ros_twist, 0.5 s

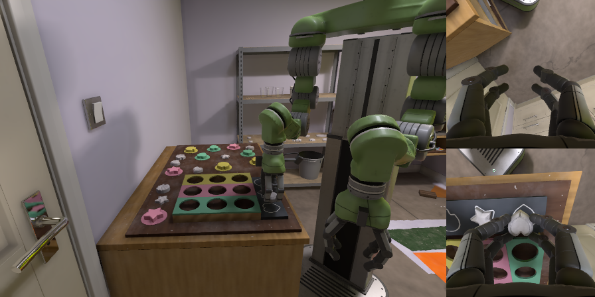R 428 -80 70, 0 -1 -100, 66 75 0, 29, tips 19 -23 146, 18 23 146, -18 22 146, -18 -22 146. L 512 199 79, 0 0 -100, -33 94 0, 41, tips 19 29 146, 18 -29 147, -18 -30 147, -18 29 147. Base. Camera 963 310 456, -62 -72 -33, -75 66 -3

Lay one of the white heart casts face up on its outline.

right_twist: {linear: {x: 0.001, y: 0.001, z: -0.005}, angular: {x: 0.00, y: 0.00, z: 0.00}}
right_gripper: {position: 0.014}
right_thumb: {thumb_x: 0.000, thumb_y: 0.000, thumb_z: 0.000}
right_index: {index_x: 0.002, index_y: -0.001, index_z: -0.001}
right_middle: {middle_x: 0.002, middle_y: 0.000, middle_z: 0.000}
right_ring: {ring_x: 0.002, ring_y: 0.000, ring_z: 0.002}
left_twist: {linear: {x: 0.000, y: 0.000, z: 0.000}, angular: {x: 0.00, y: 0.00, z: 0.00}}
left_gripper: {position: 0.041}
left_thumb: {thumb_x: 0.000, thumb_y: 0.000, thumb_z: 0.000}
left_index: {index_x: 0.000, index_y: 0.000, index_z: 0.000}
left_middle: {middle_x: 0.000, middle_y: 0.000, middle_z: 0.000}
left_ring: {ring_x: 0.000, ring_y: 0.000, ring_z: 0.000}
cmd_vel: {linear: {x: 0.000, y: 0.000}, angular: {z: 0.000}}
